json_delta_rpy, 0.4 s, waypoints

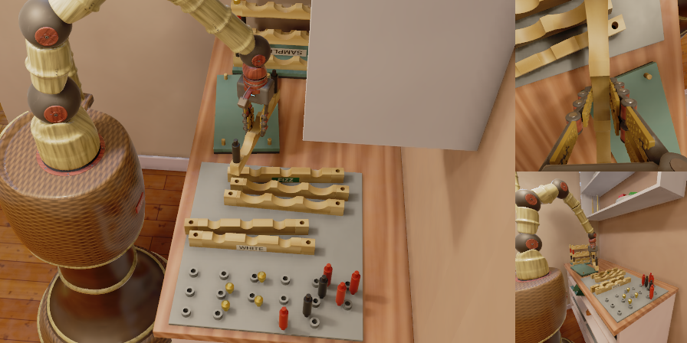R 495 226 129, 1 -1 -100, -99 15 -1, 25. Base. Camera 780 -1079 1484, -14 64 -76, 98 21 -1

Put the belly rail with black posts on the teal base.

{"arm": {"position": {"x": -11.8, "y": 152.2, "z": -28.6}, "rotation": {"roll": 0.2, "pitch": 0.3, "yaw": 20.9}, "grip": 0.00}, "base": {"forward": 0.0, "left": 0.2, "turn_left": 0.0}}
